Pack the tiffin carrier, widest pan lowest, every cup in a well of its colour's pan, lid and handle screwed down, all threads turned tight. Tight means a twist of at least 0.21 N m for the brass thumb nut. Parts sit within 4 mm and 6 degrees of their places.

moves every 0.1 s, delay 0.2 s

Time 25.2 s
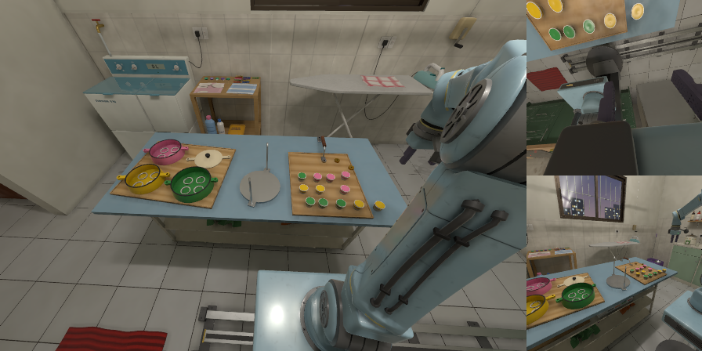C547 R603586342500600500600500496072e556517278

hold
B500503500
B500510500
B500519500
B500529500
B500538500
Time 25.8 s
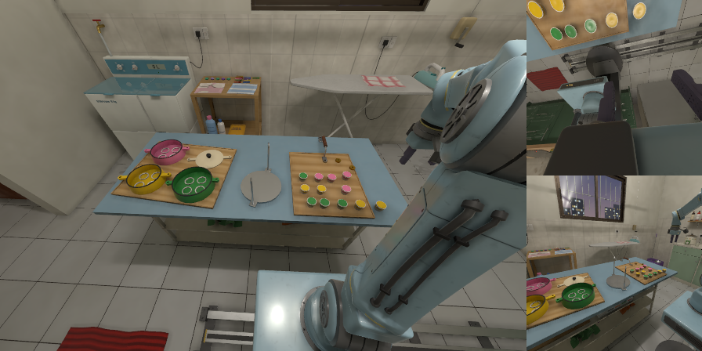C547 R603586342500600500600500496072e557517278

B501546500
B501553500
B500558500
B500562500
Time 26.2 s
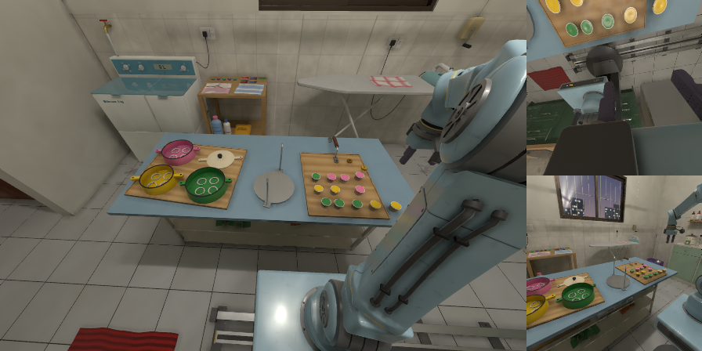C547 R603586342500600500600500496072e559517278

B500565500
B501566501
B501565501
B500565500
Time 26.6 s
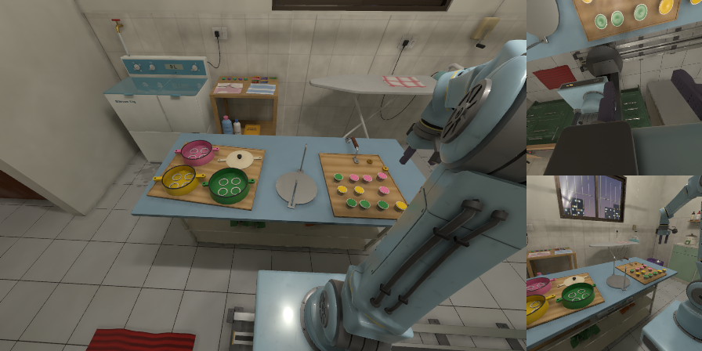C547 R603586342500600500600500496072e560517278

B500562500
B501556500
B501551500
B500543500
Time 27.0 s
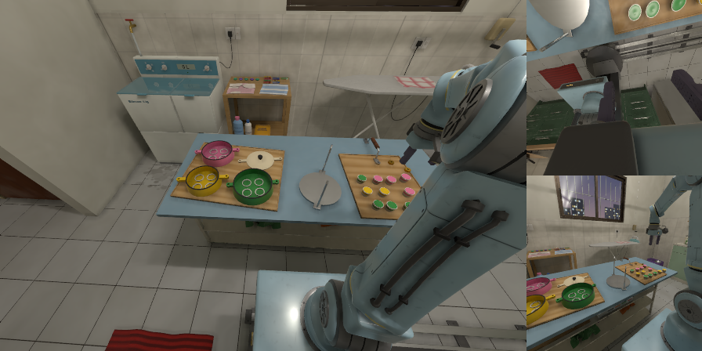C547 R603586342500600500600500496072e560517277

B500535500
B500526500
B500513500
hold
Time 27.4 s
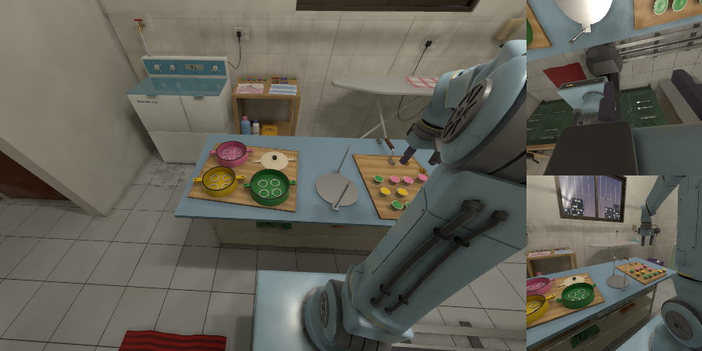C547 R603586342500600500600500496072e558517278

hold
hold
hold
hold
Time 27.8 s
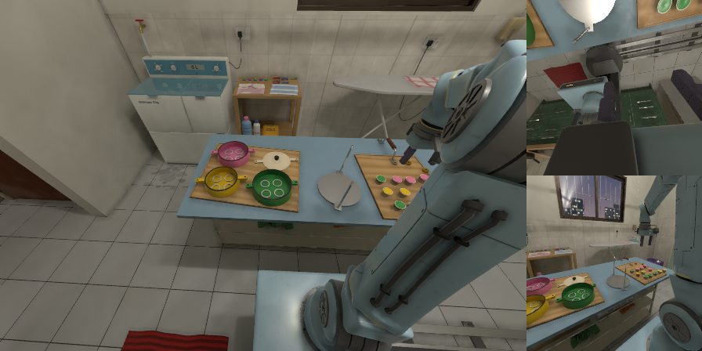C547 R603586342500600500600500496072e556517278

R493502504500503500500
R484505509500506501500
R473513516500511501500
R464520522501515501500
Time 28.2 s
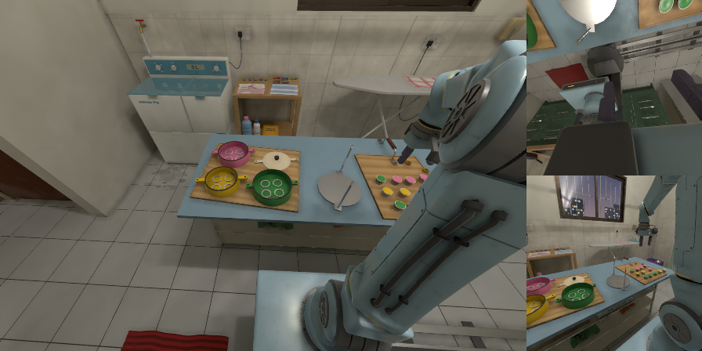C547 R601587344500600500600500493072e556517278

R459524524501517502500
R457525525501518502500
R458526525501518502500
R457527525501519502500
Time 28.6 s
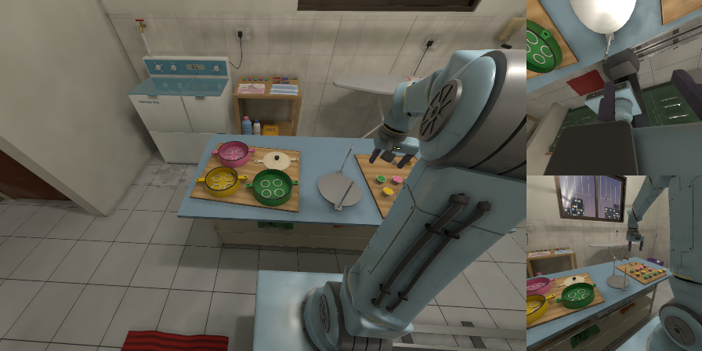C547 R585596352497600501596503471072e554517281

R458526525501519502500
R457526525501518502460
R458526525501518502460
R458527525501518502460
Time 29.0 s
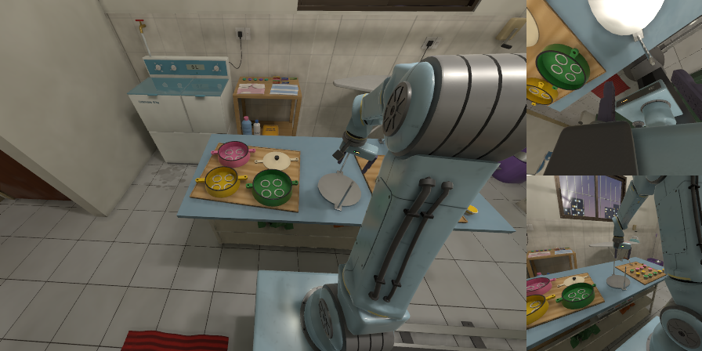C547 R566607363495600504584506446072e549520290

R458527525501518501460
R459526525502518501466
R458526525502518501500
R459526525502518501500
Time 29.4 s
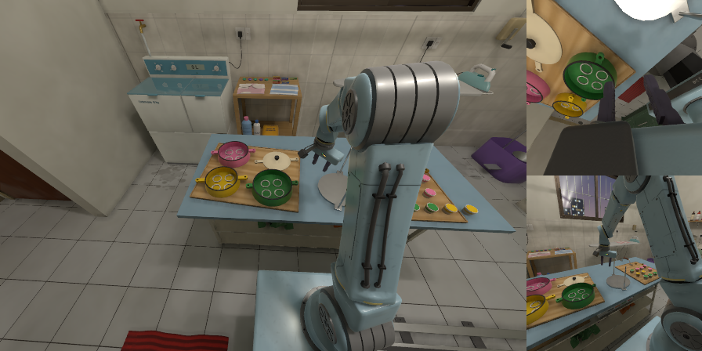C547 R547619374495600506566508425031e541525301

R458526525502518501500
R458526526502518501500
R459526525502518501500
R460527525503517501500
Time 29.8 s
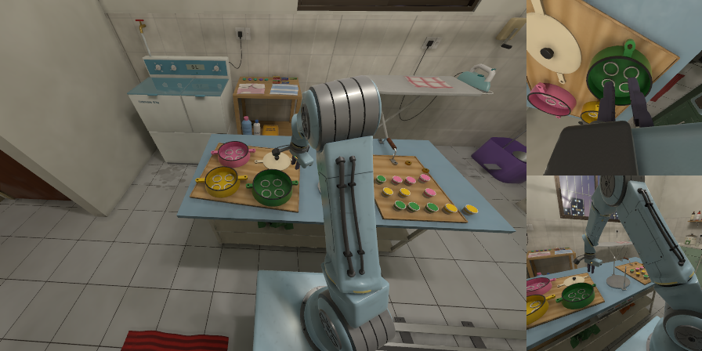C547 R529631384495599510543511410018e529532311

R461526524503517501500e464529517
R465526522502516501500
R475521516501511501500
R487515510501507500500
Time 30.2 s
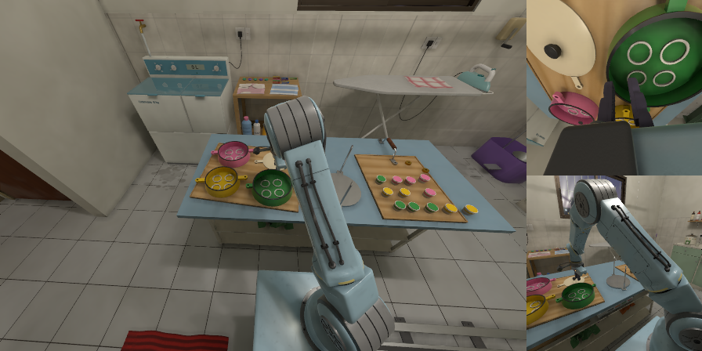C547 R511642395497599514518514403018e514544319

R496508504
R498505501
hold
hold
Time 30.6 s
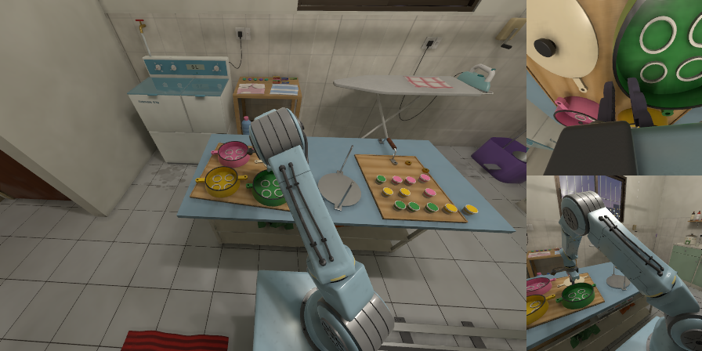C547 R506648398499599515509515402018e507552323

hold
hold
hold
R501500500
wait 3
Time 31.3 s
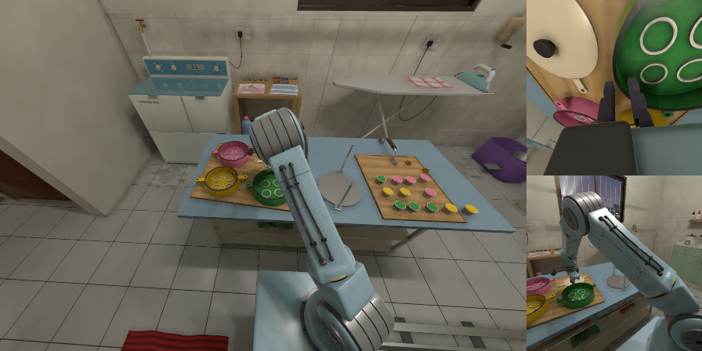C547 R506649398498599515510515402018e507552323

R500506502
R501512503
R502520504
R502523504
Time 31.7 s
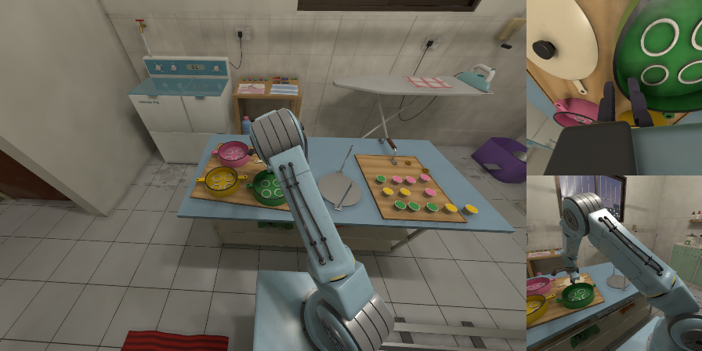C547 R506650399498599515510515402018e507552324

R501519503
R501512501
R500507500500500501500
hold
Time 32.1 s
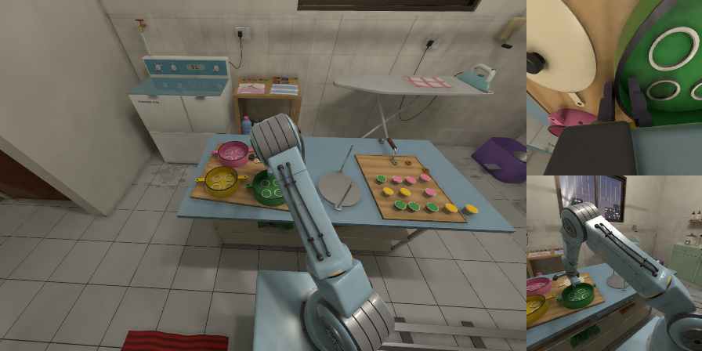C547 R507658400498599515509515402018e507558328

R500501500
hold
R500500500500500500482
hold
hold
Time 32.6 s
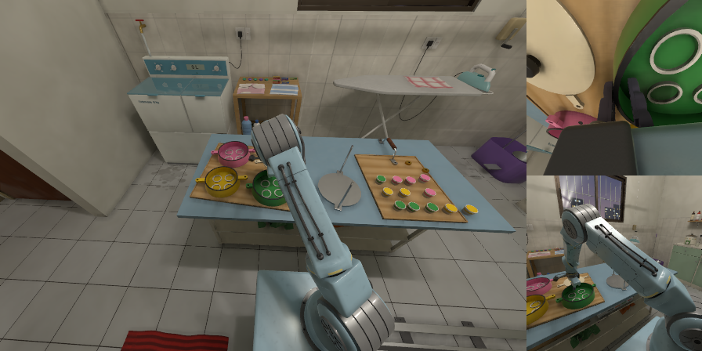C547 R507660400498599515509515402018e508558329

hold
hold
hold
hold
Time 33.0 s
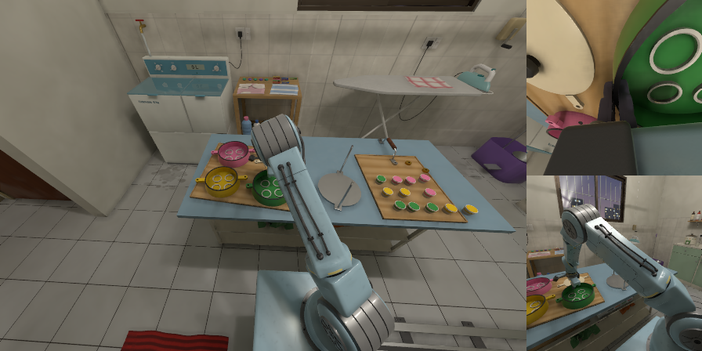C547 R507660400498599514509514401006e507559329

hold
R500491501
R500480501501498500500
R501464499500492500500
R502451499499485499500
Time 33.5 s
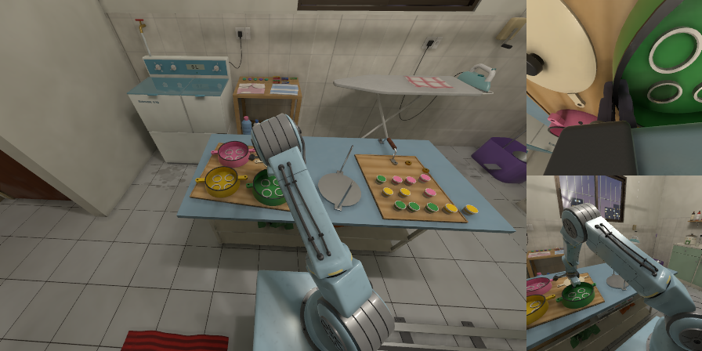C548 R507658401498599516510516402006e508558329

R504444500499482500500
R508444500499482500500
R518448500499481500500
R525453500499481500500
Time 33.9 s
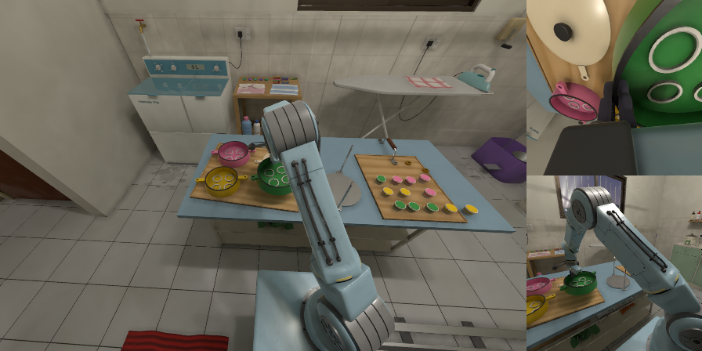C547 R508637400494599515531516406006e513548323

R536465498499482500500
R543476494499482500500
R543485491499483500500
R541488489500484499500
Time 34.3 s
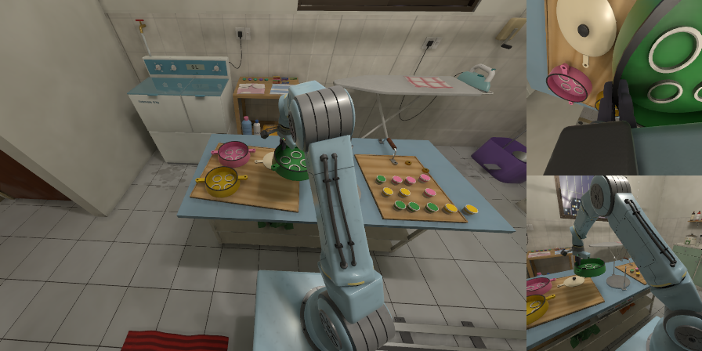C547 R521619400490599512556516419006e525539318

R541491487500484499500
R544492484499482499500
R546493483499481499500
R546493483499481499500
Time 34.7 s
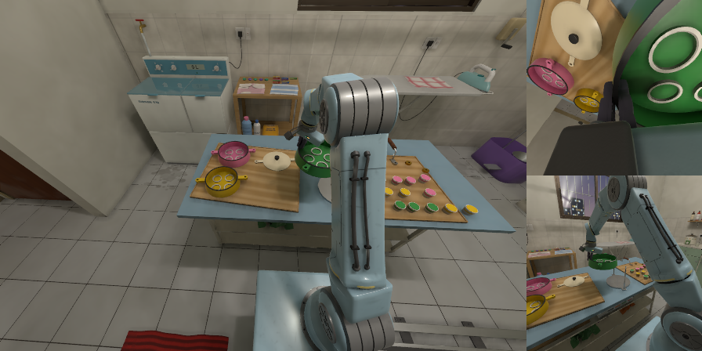C547 R539614395488599510575516436006e538534315

R545494483499482499500
R541496484499483500500
R531500488499487499500
R519503493500492498500
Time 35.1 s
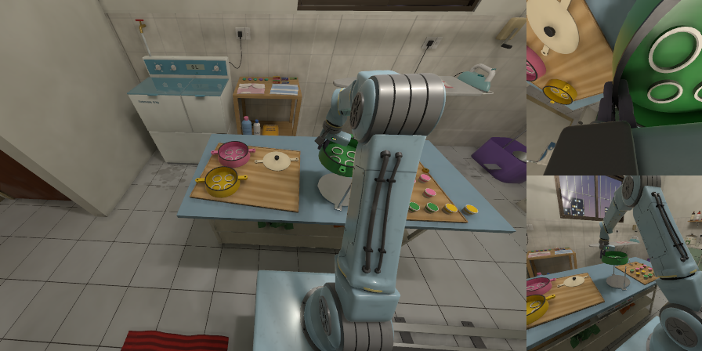C547 R559612388485599506590516460006e550531311

R507504497
R502502499
R501501500
R500500500
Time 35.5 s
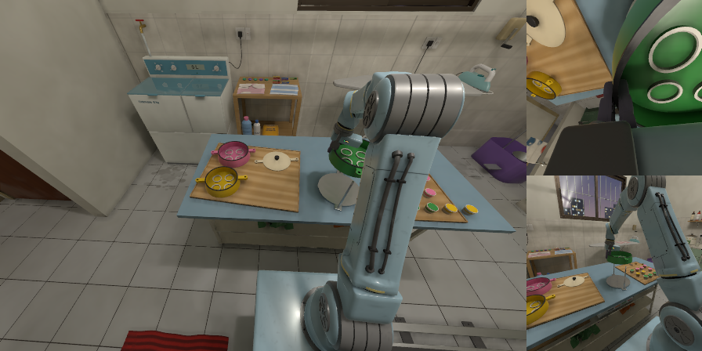C547 R566613386485599505594516469006e555530311

hold
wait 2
R500507500499500499500
R501515500
R500520500499501499500
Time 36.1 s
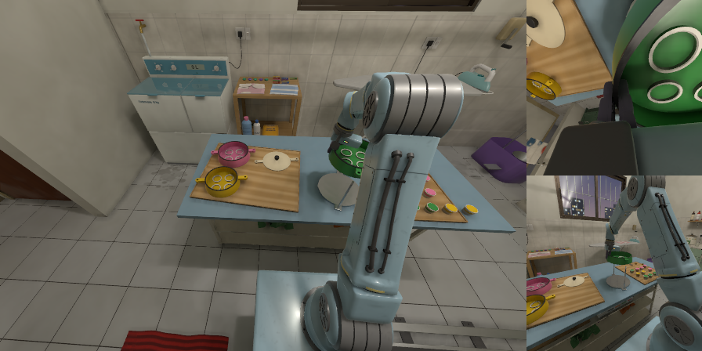C547 R566614386485599505594515469006e555530311

R501519499499502498500
R500516499
R500513500
R500519500
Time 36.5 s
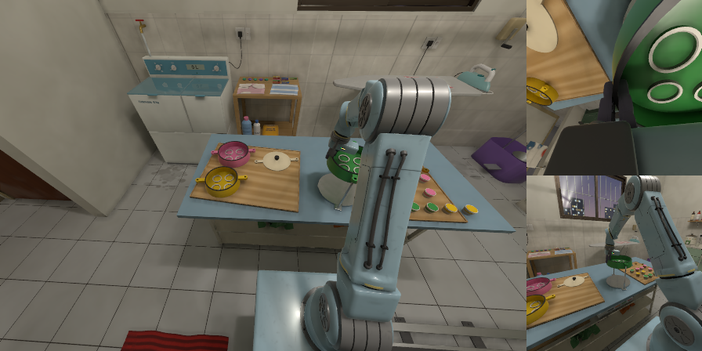C547 R567622385486599504594514468006e555533314

R500529500
R501539500
R501544499
R500547499
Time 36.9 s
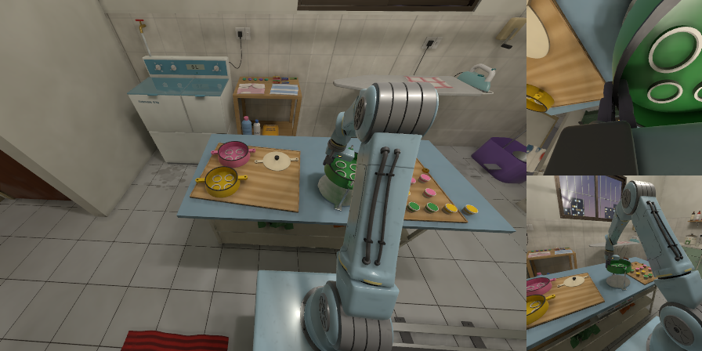C547 R566633386486599504594514468006e555536318

R499544500
R500533500
R501523499
R501514499
